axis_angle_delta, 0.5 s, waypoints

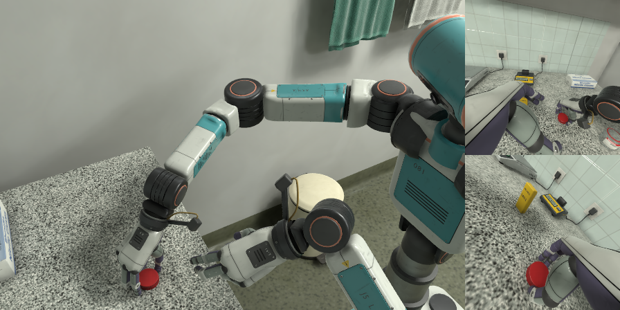R 680 -190 915, 0 0 -100, 91 41 0, 47, tips 15 14 122, 23 81 123, 6 72 123, -9 31 78, -18 32 70. L 558 -61 1097, 16 -69 -70, -97 -23 0, 83, tips 15 1 122, 24 -96 122, 6 -97 123, -9 -32 79, -18 -32 71. Camera 741 352 1717, -35 -67 -65, -89 46 -1

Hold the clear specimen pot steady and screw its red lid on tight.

right position: 0.0 0.0 -0.1; rotation: 0.35 -0.93 -0.10 0.1; gripper: 4.3; thumb: 0.1 0.0 0.0; index: 0.0 -1.0 0.0; middle: 0.0 0.0 0.0; ring: 0.0 0.0 -0.1; little: 0.0 0.0 0.0
left position: 0.0 0.0 0.0; gripper: 8.3; thumb: 0.0 0.0 0.0; index: 0.0 0.0 0.0; middle: 0.0 0.0 0.0; ring: 0.0 0.1 0.0; little: 0.0 0.0 0.0
